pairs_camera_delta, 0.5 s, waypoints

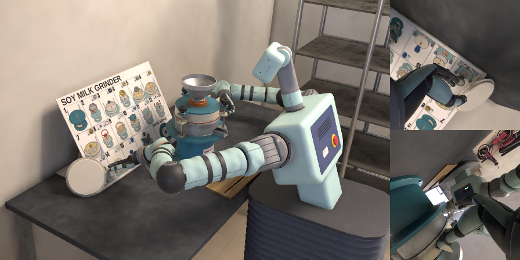R 103 -88 1964, -58 25 -77, 78 43 -45, 81, tips 12 -10 103, 18 89 104, 3 90 105. L -295 138 1640, -93 32 -21, 22 0 -98, 32, tips 13 -17 104, 18 -61 105, 3 -62 105. Base. Camera 978, 5 -89 -46

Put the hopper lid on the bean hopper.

R: position x=+0 y=+0 z=+0 rotation rx=-0.2 ry=+0.3 rz=+0.3 thumb thumb_x=+0 thumb_y=+0 thumb_z=+0 index index_x=+0 index_y=+0 index_z=+0 middle middle_x=+0 middle_y=-1 middle_z=+0 | L: position x=-30 y=+12 z=-11 rotation rx=+0.9 ry=+1.8 rz=+0.9 grip=+1 thumb thumb_x=+0 thumb_y=+0 thumb_z=+0 index index_x=+0 index_y=+1 index_z=+0 middle middle_x=+0 middle_y=+0 middle_z=+0 | base forward=+0 left=+0 turn_left=+0.0
